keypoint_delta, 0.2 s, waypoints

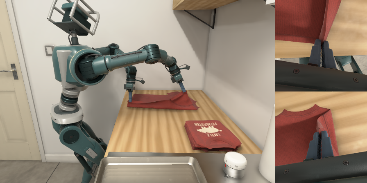R 305 370 1122, 44 89 -10, -8 -7 -99, 4. L -57 449 1150, -4 98 -21, -13 -22 -97, 4. Base. Camera 1329, 0 32 95, 100 1 0

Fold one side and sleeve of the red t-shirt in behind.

R497509514506497509509497500 L500501508500497491501501499
